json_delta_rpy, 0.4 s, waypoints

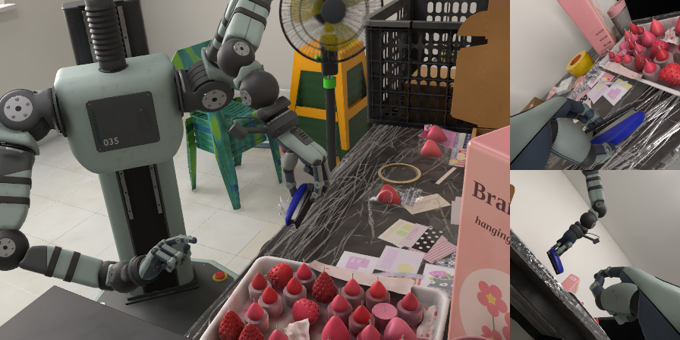R 453 78 706, 71 70 -9, 7 6 100, 0, tips 27 66 79, 24 92 102, 4 34 54, -8 32 49. L 513 296 848, 10 -9 -99, -70 -72 0, 26, tips 14 -19 104, 20 -57 105, 5 -58 105, -9 -36 47. Camera 1312 36 1336, -87 19 -46, 25 96 -9

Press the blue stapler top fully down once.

{"right": {"position": {"x": -0.1, "y": 0.0, "z": 0.2}, "rotation": {"roll": 0.1, "pitch": 0.0, "yaw": 0.1}, "thumb": {"thumb_x": 0.0, "thumb_y": 0.2, "thumb_z": -0.2}, "index": {"index_x": 0.6, "index_y": -0.8, "index_z": 0.1}, "middle": {"middle_x": 0.0, "middle_y": 0.0, "middle_z": -0.1}, "ring": {"ring_x": 0.0, "ring_y": 0.0, "ring_z": -0.1}}, "left": {"position": {"x": 18.8, "y": 89.2, "z": -12.5}, "rotation": {"roll": -9.6, "pitch": -9.4, "yaw": -1.0}, "grip": 0.14, "thumb": {"thumb_x": 0.0, "thumb_y": -14.0, "thumb_z": -4.0}, "index": {"index_x": -1.3, "index_y": 5.2, "index_z": -1.5}, "middle": {"middle_x": 0.1, "middle_y": 6.9, "middle_z": -1.9}, "ring": {"ring_x": 0.0, "ring_y": 0.9, "ring_z": 0.8}}}
